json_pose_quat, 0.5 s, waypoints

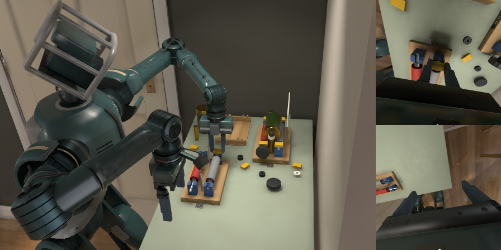R 363 -201 271, 0 -1 -100, 0 -100 1, 110. L 375 270 83, 0 -10 -99, 100 0 0, 29. Base. Camera 635 -919 957, -25 81 -53, 97 23 -9
{"right": {"position": [0.363, -0.201, 0.271], "rotation": [0.004, 1.000, 0.000, 0.000], "gripper": 0.110}, "left": {"position": [0.375, 0.270, 0.083], "rotation": [0.037, 0.706, 0.707, -0.036], "gripper": 0.029}, "base": [0.000, 0.000, 0.000]}

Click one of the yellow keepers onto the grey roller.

{"right": {"rotation": [0.000, 1.000, 0.000, 0.002]}, "left": {"position": [0.376, 0.270, 0.072], "rotation": [0.032, 0.705, 0.707, -0.039], "gripper": 0.000}, "base": [-0.001, 0.000, 0.000]}
